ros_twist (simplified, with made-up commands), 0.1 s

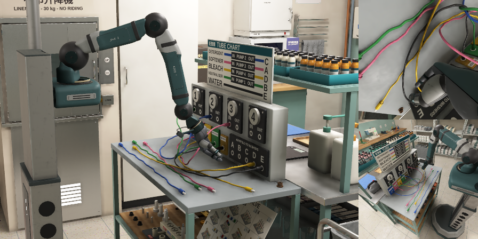R 572 -262 96, 41 -77 -48, 38 62 -68, 11, tips 15 29 124, 15 65 126, 6 44 74. Camera -392 -2022 707, 40 89 -22, 91 -41 0

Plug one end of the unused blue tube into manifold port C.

twist: {linear: {x: -0.177, y: -0.033, z: 0.005}, angular: {x: 0.60, y: -0.56, z: -1.10}}
gripper: {position: 0.011}
thumb: {thumb_x: 0.000, thumb_y: 0.000, thumb_z: 0.000}
index: {index_x: 0.000, index_y: 0.000, index_z: 0.000}
middle: {middle_x: 0.000, middle_y: 0.000, middle_z: 0.000}
